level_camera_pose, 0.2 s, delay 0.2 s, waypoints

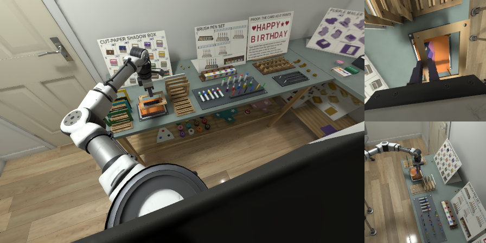R -181 540 568, 2 100 2, 32 1 -95, 15. Base. Camera 642, 0 82 57, 100 0 0
R455635392502600502532501405015 B500500500

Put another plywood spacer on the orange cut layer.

R449640395501600502532501405000
